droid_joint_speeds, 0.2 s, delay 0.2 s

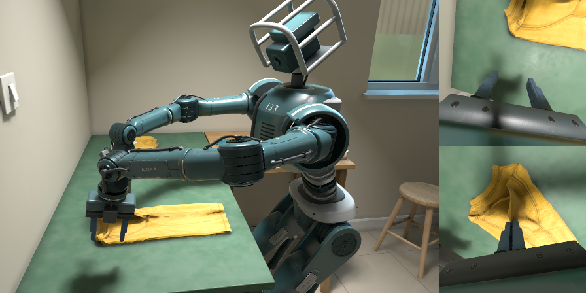R joints 87 -1 -92 52 92 -82 80, 556 41 85, 0 10 -100, -46 -89 -9, 3. L joints 97 43 -108 78 102 -65 -55, 581 246 94, 17 -17 -97, -99 -6 -16, 58. Torso joints 315. Base. Camera 436 1079 616, -15 -93 -33, -99 15 3

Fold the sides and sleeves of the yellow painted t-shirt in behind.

[-0.01, -0.22, -0.08, -0.20, -0.11, -0.01, 0.41, 0.97, 0.00, 0.00, 0.00, 0.00, 0.00, 0.00, 0.00, 0.47, 0.000, 0.000, 0.000, 0.00]
